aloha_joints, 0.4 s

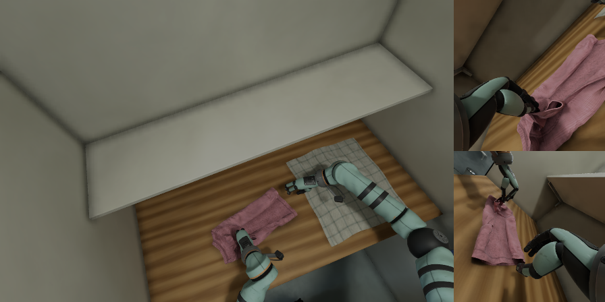R joints 41 51 -28 70 125 -68 -45, 573 -269 86, 15 28 -95, 46 83 31, 25, tips 13 21 104, 18 58 105, 3 58 105. L joints 37 2 -39 93 13 -99 83, 523 -12 69, 24 2 -97, -97 -5 -24, 0, tips 10 -40 103, 18 -41 105, 2 -41 107. Torso joints 279. Base. Camera 333 36 1003, 50 -15 -85, -45 -88 -11
[0.649, 0.042, -0.683, 1.632, 0.225, -1.736, 1.441, 0.00, 0.010, -0.040, 0.103, 0.018, -0.041, 0.105, 0.002, -0.041, 0.107, 0.717, 0.886, -0.486, 1.226, 2.176, -1.179, -0.779, 0.31, 0.013, 0.021, 0.104, 0.018, 0.058, 0.105, 0.003, 0.058, 0.105, 0.279, 0.000, 0.000, 0.000]

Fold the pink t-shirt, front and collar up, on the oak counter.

[0.794, 0.087, -0.659, 1.509, 0.510, -1.803, 1.468, 0.00, 0.018, -0.071, 0.084, 0.015, -0.017, 0.091, 0.005, -0.026, 0.098, 0.716, 0.887, -0.485, 1.227, 2.176, -1.179, -0.779, 0.31, 0.013, 0.021, 0.104, 0.018, 0.058, 0.105, 0.003, 0.059, 0.105, 0.279, 0.000, 0.000, 0.000]
